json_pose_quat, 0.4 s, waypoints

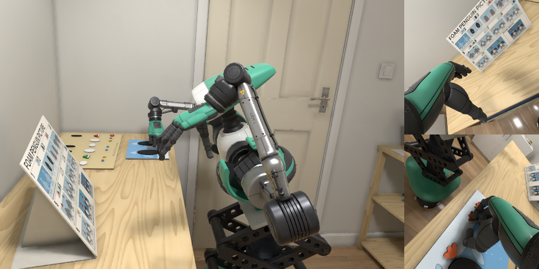R 380 -413 11, 0 -7 -100, -17 98 -7, 14, tips 17 26 107, 17 67 108, 7 44 74, -10 40 66, -21 39 59. L 338 331 272, 1 0 -100, -100 1 -1, 96, tips 15 12 123, 21 -106 124, 4 -106 125, -13 -107 122, -28 -104 102. Base. Camera 428 1100 561, -15 -94 -29, -99 14 7
{"right": {"position": [0.380, -0.413, 0.011], "rotation": [0.002, 0.088, -0.995, 0.037], "gripper": 0.014, "thumb": [0.017, 0.026, 0.107], "index": [0.017, 0.067, 0.108], "middle": [0.007, 0.044, 0.074], "ring": [-0.010, 0.040, 0.066], "little": [-0.021, 0.039, 0.059]}, "left": {"position": [0.338, 0.331, 0.272], "rotation": [0.003, -0.705, 0.709, -0.004], "gripper": 0.096, "thumb": [0.015, 0.012, 0.123], "index": [0.021, -0.106, 0.124], "middle": [0.004, -0.106, 0.125], "ring": [-0.013, -0.107, 0.122], "little": [-0.028, -0.104, 0.102]}, "base": [0.000, 0.000, 0.000]}

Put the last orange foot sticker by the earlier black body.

{"right": {"position": [0.390, -0.422, 0.029], "rotation": [0.002, 0.020, -0.999, 0.043], "gripper": 0.018, "thumb": [0.017, 0.024, 0.106], "index": [0.016, 0.070, 0.108], "middle": [0.007, 0.044, 0.073]}, "left": {"position": [0.339, 0.330, 0.273], "rotation": [0.000, -0.707, 0.707, 0.000]}, "base": [0.000, 0.000, -0.001]}
